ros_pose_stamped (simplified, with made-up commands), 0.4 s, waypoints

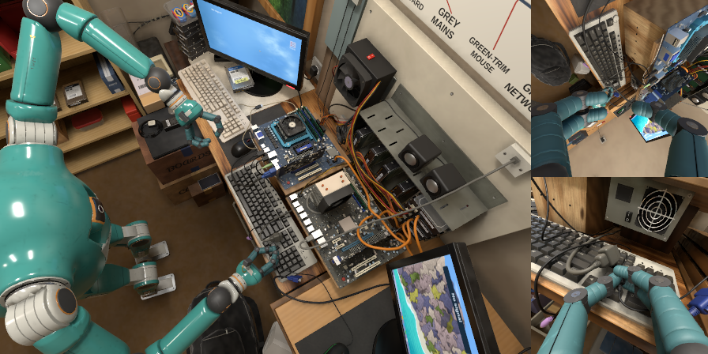R 629 -249 793, 89 38 -25, 44 -84 30, 0, tips 0 -5 145, 12 0 144, -12 10 147. L 553 107 1002, 43 -64 -63, 81 -4 59, 30, tips 0 24 130, 12 -23 131, -12 -23 131. Base. Camera 530 -395 1776, 16 38 -91, 94 -34 2
right_pose: {position: {x: 0.6289, y: -0.2493, z: 0.7926}, orientation: {x: -0.739, y: -0.279, z: -0.612, w: 0.026}}
right_gripper: {position: 0.0000}
right_thumb: {thumb_x: 0.0000, thumb_y: -0.0055, thumb_z: 0.1446}
right_index: {index_x: 0.0115, index_y: 0.0001, index_z: 0.1436}
right_middle: {middle_x: -0.0115, middle_y: 0.0101, middle_z: 0.1473}
left_pose: {position: {x: 0.5534, y: 0.1074, z: 1.0022}, orientation: {x: 0.719, y: 0.547, z: -0.025, w: 0.428}}
left_gripper: {position: 0.0298}
left_thumb: {thumb_x: 0.0000, thumb_y: 0.0240, thumb_z: 0.1298}
left_index: {index_x: 0.0115, index_y: -0.0228, index_z: 0.1307}
left_middle: {middle_x: -0.0115, middle_y: -0.0231, middle_z: 0.1308}
base: {forward: 0.0000, left: 0.0000, turn_left: 0.000}

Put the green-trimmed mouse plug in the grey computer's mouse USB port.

right_pose: {position: {x: 0.6245, y: -0.2492, z: 0.8319}, orientation: {x: -0.739, y: -0.279, z: -0.612, w: 0.026}}
right_thumb: {thumb_x: 0.0000, thumb_y: 0.0111, thumb_z: 0.1358}
right_index: {index_x: 0.0115, index_y: -0.0088, index_z: 0.1385}
right_middle: {middle_x: -0.0115, middle_y: -0.0104, middle_z: 0.1377}
left_pose: {position: {x: 0.5537, y: 0.1072, z: 1.0024}, orientation: {x: 0.720, y: 0.547, z: -0.024, w: 0.427}}
left_thumb: {thumb_x: 0.0000, thumb_y: 0.0235, thumb_z: 0.1297}
left_index: {index_x: 0.0115, index_y: -0.0224, index_z: 0.1307}
left_middle: {middle_x: -0.0115, middle_y: -0.0227, middle_z: 0.1308}
base: {forward: -0.0002, left: 0.0000, turn_left: 0.000}
